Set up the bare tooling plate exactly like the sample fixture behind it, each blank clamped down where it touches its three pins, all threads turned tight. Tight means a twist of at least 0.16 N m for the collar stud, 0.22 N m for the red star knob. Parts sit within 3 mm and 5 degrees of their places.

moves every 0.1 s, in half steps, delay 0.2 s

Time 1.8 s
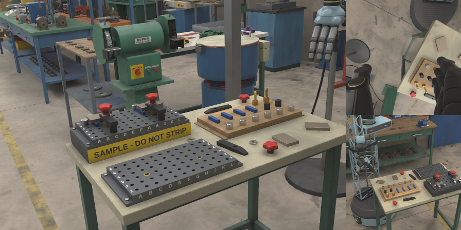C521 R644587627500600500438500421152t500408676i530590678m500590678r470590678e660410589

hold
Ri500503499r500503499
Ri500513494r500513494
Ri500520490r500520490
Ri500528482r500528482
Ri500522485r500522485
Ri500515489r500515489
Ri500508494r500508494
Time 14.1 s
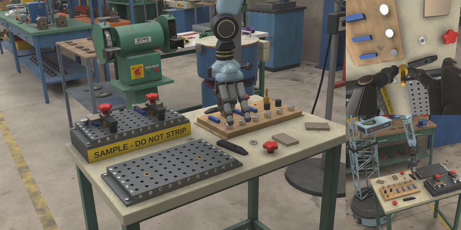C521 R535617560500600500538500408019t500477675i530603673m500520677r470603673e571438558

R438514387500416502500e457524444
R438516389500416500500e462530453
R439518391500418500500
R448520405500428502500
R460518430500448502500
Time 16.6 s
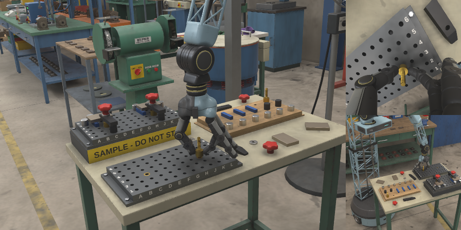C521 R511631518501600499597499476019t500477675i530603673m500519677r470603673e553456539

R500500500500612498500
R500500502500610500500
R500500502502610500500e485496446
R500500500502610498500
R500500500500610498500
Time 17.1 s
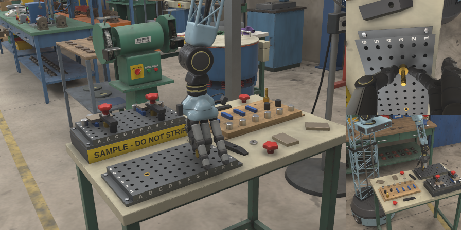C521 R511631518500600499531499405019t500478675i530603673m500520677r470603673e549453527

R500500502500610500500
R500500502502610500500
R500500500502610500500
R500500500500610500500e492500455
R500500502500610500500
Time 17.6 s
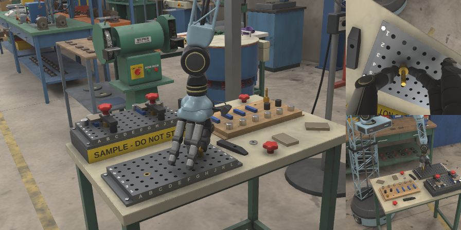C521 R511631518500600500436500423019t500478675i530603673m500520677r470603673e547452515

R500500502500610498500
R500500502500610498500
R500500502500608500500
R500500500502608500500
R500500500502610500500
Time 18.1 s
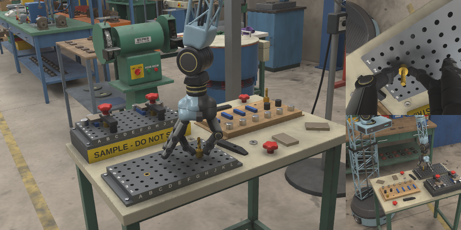C521 R511631518501600499400501504019t500478675i530603673m500520677r470603673e545453505

R500500500500610500500
R500500500500610500500
R500500500500608500500
R500500500500606500500e496518437
R500500500500606500500
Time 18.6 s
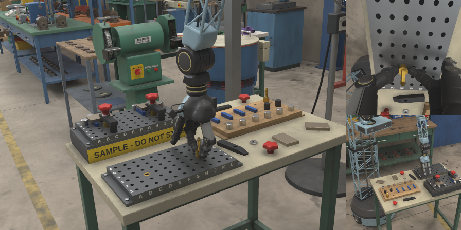C521 R511631518500600500459500591019t500477675i530603673m500519677r470603673e544455492

R500500500500602500500
R500500500500598500500
R500500500500594500500
R498500498500592500500
R498500498500592500500e502524452
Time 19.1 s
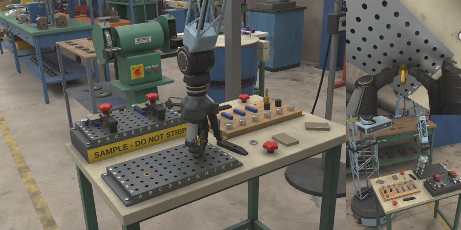C521 R511632518500600499549500587019t500477675i530603673m500520677r470603673e543459478

R498500500500590500500
R498500498502588500500e505528446
R498500500502588500500
R498500498500588500500e505522462
R498500498500576502500
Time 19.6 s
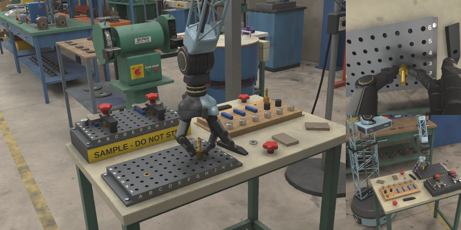C521 R511632518500600500595500531019t500478675i530603673m500520677r470603673e544465466

R498500500500544502500
R498500500500514500500
hold
hold
Rt500506498i500503498m500489497r500503498
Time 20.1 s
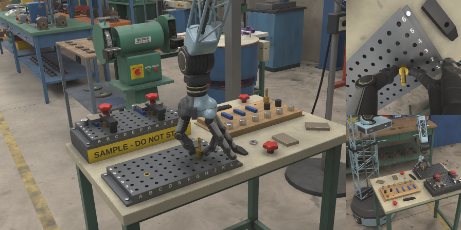C521 R511632518500600500598500479019t500478675i530603673m500520678r470603673e544468461

Rt500501499i500501500m500497499r500501500
Rt500499500m500501500
hold
Rt500499500
Rt500498500m500500499
Rt500496500i500501500m500502499r500501500
Rt500497500
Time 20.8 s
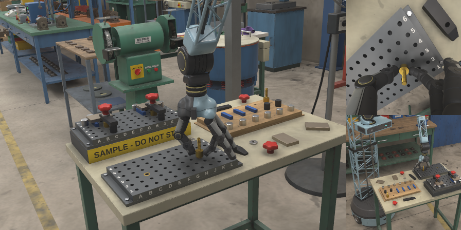C521 R511632518500600500598500479023t500477675i530603673m500523678r470603673e544468461

Ri500502499m500502500r500502499
R502500500i500504498r500504498
R502500500500490500500t500499501i500512491r500512491e498492512
R502500500500458500500t500498501i500509494r500509494e495476540
R500500500500428500500i500513490r500513490
R500498502500412500500
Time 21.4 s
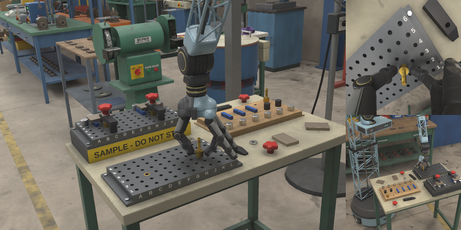C521 R511632518500600500598500482028t500474675i530607671m500526677r470607671e544468462

R502500500500408500500i500507495r500507495
R500500500500408500500i500505496r500505496
R500500502500406500500i500505496r500505496
R500498500500404500500i500506494r500506494
R502498498500402500500i500506495r500506495
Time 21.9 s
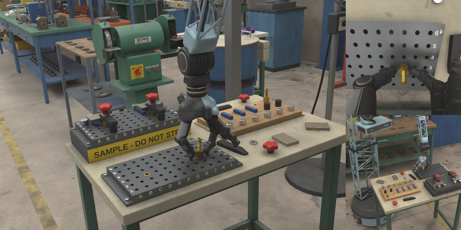C521 R511632518500600500584500555030t500472676i530617663m500526677r470617663e543461474

R500498500500402500500i500504496r500504496e500484544
R502500502500398498500
R502502500500392498500i500504496r500504496
R500500500500390500500i500505496r500505496
R500498502498390500500
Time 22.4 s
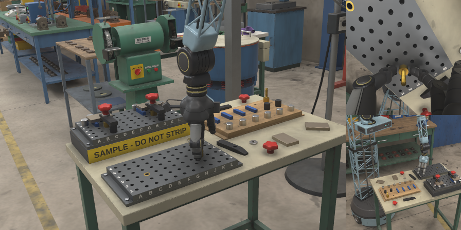C521 R511632518500600500509500600030t500472676i530621660m500526677r470621660e543457485

R500498502498392500500
R502500500500392500500i500501499r500501499
R502500500500390500500
R502500500500390500500
R500500502500392500500
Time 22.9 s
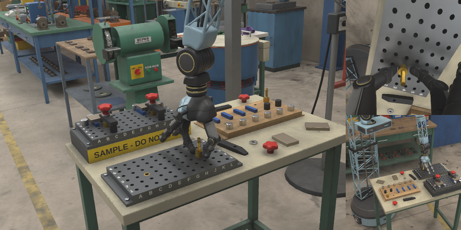C521 R511632518500600500421500561030t500472676i530625656m500526678r470625656e544454500

R500500500500392500500
R500500500500390498500
R502500500500390498500
R500500500500390500500
R500500502500392500500
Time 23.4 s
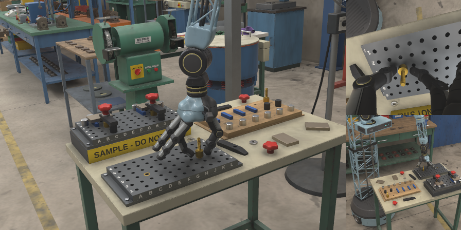C521 R511632518500600500406500465030t500472676i530625657m500526678r470625657e546453510

R500498502500392500500
R500500500500390500500e508502535
R502500500500390500500
R502500500500392500500
R500500500500392500500
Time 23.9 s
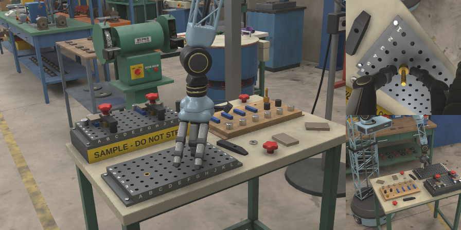C521 R511632518500600500480500402030t500472676i530625657m500526678r470625657e548453520

R500500500500390500500
R500500500500390500500e514512550
R502500500500392500500
R502500500500394500500e517512553
R500500500500396500500e517516553
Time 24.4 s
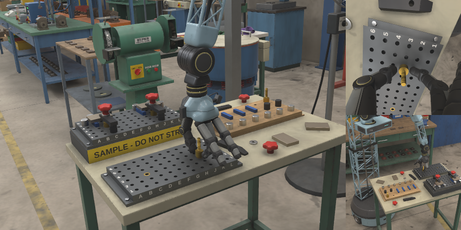C521 R511632518500600500565500424030t500472676i530625657m500526678r470625657e551455532

R500500500500426500500
R500500500498468500500
R500500500498494500500
R500500500
Rt500501500
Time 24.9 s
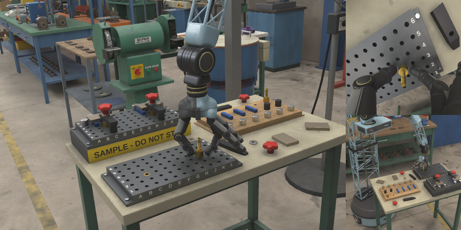C521 R511632518500600500600500497030t500472676i530625657m500526678r470625657e554458543

Rt500504500m500497501
Rt500505500m500496501
hold
Rt500502499i500499501m500497499r500499501
Rt500505498i500497503m500493497r500497503
Rt500509497i500493506m500487495r500493506
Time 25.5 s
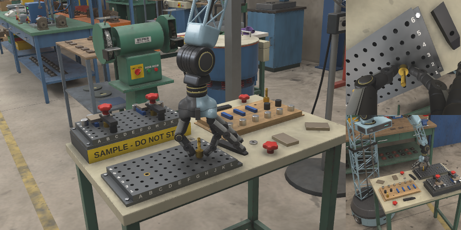C521 R511632518500600500600500496024t500475676i530625657m500523678r470625657e554459543

Rt500512496i500493506m500483494r500493506
Ri500492507r500492507
R500498500500530500500i500492506r500492506
R500498500500572500500i500492506r500492506
R500498500500600500500i500493505r500493505e481478441
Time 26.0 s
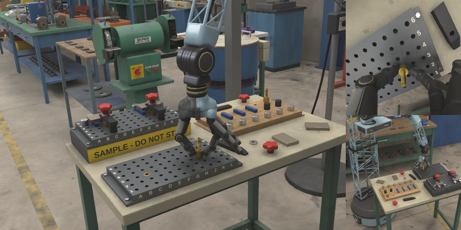C521 R511632518500600500600500496020t500478675i530618663m500521677r470618663e554459543

R500498500500608500500
R500498500500610500500
R500498500500610498500
R500498500500610498500
R500498500502610500500
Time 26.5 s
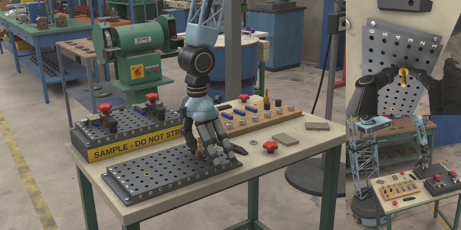C521 R511632518500600499556500417020t500478675i530606671m500521678r470606671e551455531

R500498500502610500500
R500498500500610500500
R500498500500610500500
R500498500500610500500
R498498500500610500500
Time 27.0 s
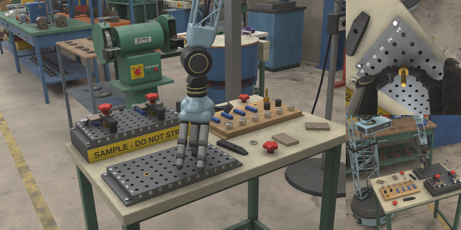C521 R511632518500600500460500408020t500478675i530606671m500521678r470606671e548453520

R498498500500610500500
R500498500500608500500
R500500500500608500500t500510497i500501499m500486495r500501499
R500500502500610500500
R500498502500610500500t500509497
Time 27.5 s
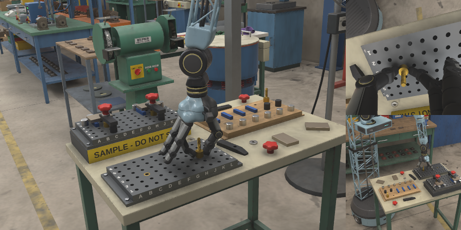C521 R511632518500600500401500485020t500478675i530606671m500521678r470606671e546453510

R500500502500610500500
R500500500500610500500i500505497m500487496r500505497e493508447
R500500500500610500500
R500500500500608500500t500509497m500488496
R500500500500608500500
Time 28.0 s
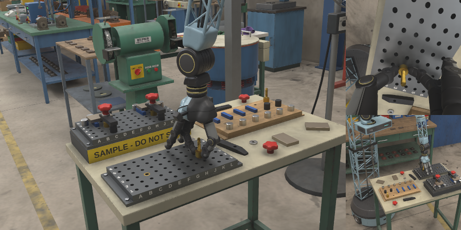C521 R511632518500600500435500576020t500477676i530604673m500520678r470604673e544454500

R500500500500610500500t500508497m500489496
R500500500500608500500m500490496
R500500500500602500500
R500500500500600500500
R500500500500598500500t500509497m500488496e500524439
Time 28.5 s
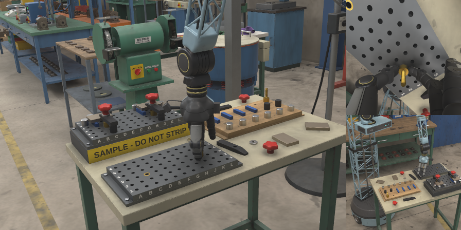C521 R511632518500600499528501596020t500477676i530608671m500521678r470608671e543457486

R500500500502596500500t500510497m500486495
R500500500502592500500t500511496m500484494
R500500500500592500500
R500500500500590500500t500510497m500485495e504524454
R500498500500588500500e504528450
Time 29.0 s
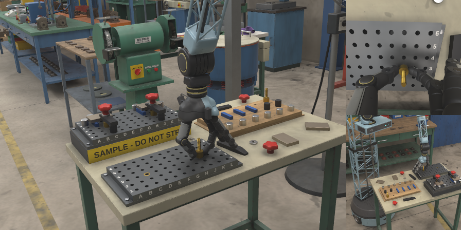C521 R511633518500600500592500540020t500478675i530608671m500521678r470608671e543462472

R500498500500578500500
R500500500500546500500
Rt500508497m500487496
Rt500507497m500488496
Rt500506497m500489496
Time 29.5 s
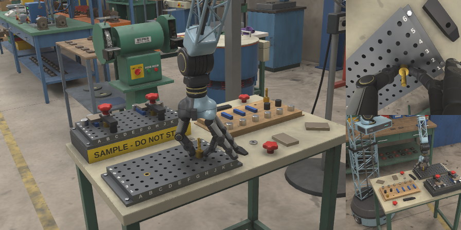C521 R511632518500600500598500480020t500478676i530608671m500521678r470608671e544467463

Rt500504499m500493498
Rt500501500m500498500
Rt500500501m500501500
Rt500499500
Rm500501500
Rm500501500
Rt500496500m500504500
hold
Ri500501499m500502500r500501499
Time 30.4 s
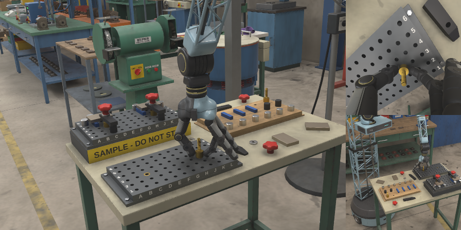C521 R511632518500600500598500480024t500476676i530608671m500523678r470608671e544467463

Ri500508494r500508494
R502500500500490500500i500511492r500511492e498494512
R502500500500456500500t500499500i500511492r500511492e496474544
R500498500500424500500
R498498502500410500500i500509492r500509492
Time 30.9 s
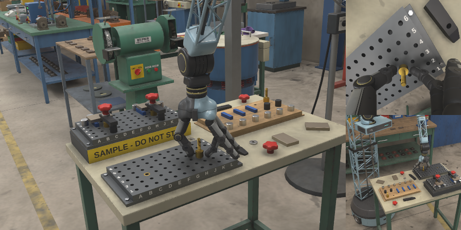C521 R511633518500600500599500486030t500473676i530613667m500526678r470613667e544467464

R500500500500408500500i500505495r500505495
R500498500500408500500i500506494r500506494
R502498502500406500500e499482542
R502498500500404500500
R500500498500400500500
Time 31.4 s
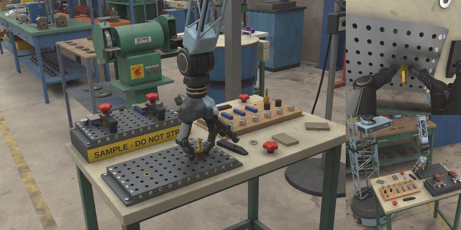C521 R511632518500600500578500563031t500472676i530622659m500526678r470622659e543460477

R500500500500396500500i500501500r500501500
R502500502500394498500
R502498500500392498500
R500498498498390500500
R500498500498390500500
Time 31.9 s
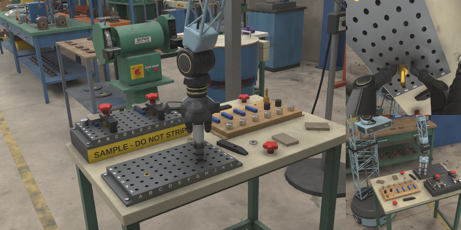C521 R511632518500600501495499600031t500472676i530625656m500526678r470625656e543456490

R500500502500392500500
R500500500500392500500
R500500498500390500500
R502500502500390500500
R502500502500392498500
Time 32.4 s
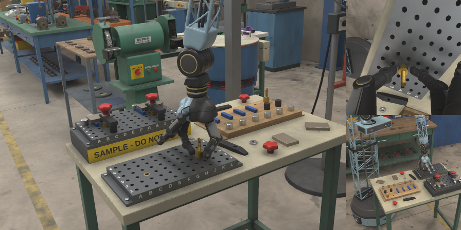C521 R511632518500600500413500549031t500472676i530625657m500526678r470625657e545454503

R502498500500392498500
R500498500500390500500
R500500502498390500500
R500500502500392500500
R500500500500392500500
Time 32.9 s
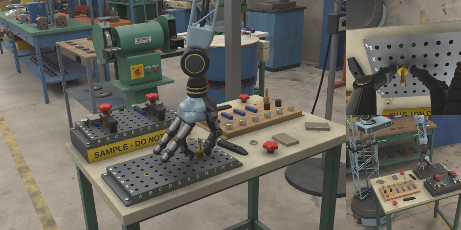C521 R511632518500600500408500461031t500472676i530625657m500526678r470625657e546453513

R500500498500390500500
R502500500500390500500e508506535
R502500502500392500500
R500500500500392500500
R500500500500392500500
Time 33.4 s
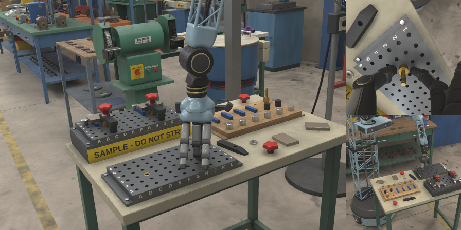C521 R511632518500600500494500400031t500472676i530625657m500526678r470625657e548454523

R500500500500390500500
R502500500500390500500
R500498500500392500500
R500498500500396500500
R500500500500402500500
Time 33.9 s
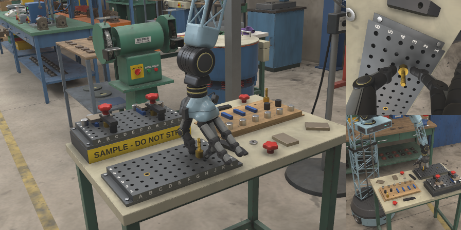C521 R511632518500600500581500441031t500472676i530625657m500526678r470625657e552456535

R502502500500432500500
R500500500
hold
hold
Rt500502500m500498500
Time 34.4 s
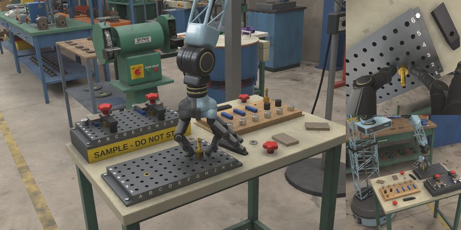C521 R511632518500600500600500497031t500472676i530625657m500526678r470625657e555460545

Rt500505500m500495500
Rt500506500m500495500
Rt500502499m500497499
Rt500506498i500498502m500492497r500498502
Rt500509497i500494505m500486495r500494505
R500500500500502500500t500512496i500491508m500483494r500491508
R500498500500532500500i500491507r500491507
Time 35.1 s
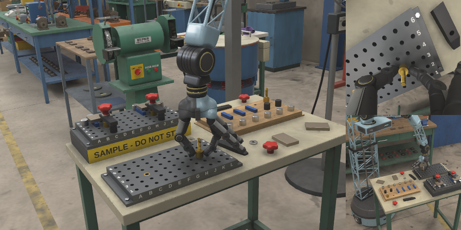C521 R511632518500600500600500496022t500476676i530624657m500522678r470624657e555460545

R500498500500570500500i500492506m500484494r500492506
R500498500500598500500i500492506r500492506e482482449
R500498500500608500500i500492505r500492505
R500498500500610500500i500492505r500492505
R500498500500610500500
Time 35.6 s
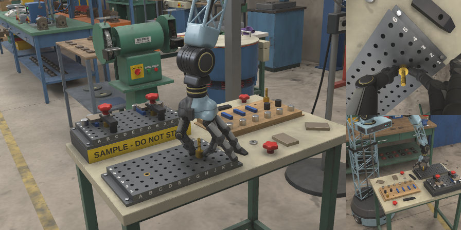C521 R511632518500600500589500455019t500478675i530613667m500520677r470613667e553457539

R500498500500610500500i500494503r500494503
R500498500500610500500i500494503r500494503
R500498500500610500500
R500500500500610500500i500494503r500494503
R500498500500610500500
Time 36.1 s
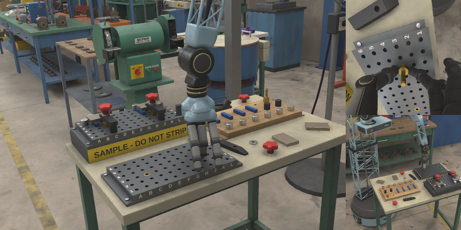C521 R511632518500600500519500402019t500478675i530603672m500520677r470603672e549454527

R500498500500610500500
R500500500500610500500t500511496i500497501r500497501
R500498500500608500500
R500498500500608500500
R500500500500610500500
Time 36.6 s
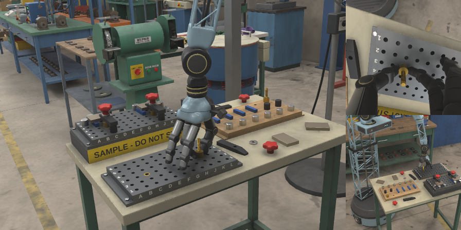C521 R511632518500600500420500439019t500478675i530596676m500520677r470596676e547453516

R500498500500610500500
R500498500500610500500e492502453
R500500500500610500500
R500498500500610500500
R500498500500608500500
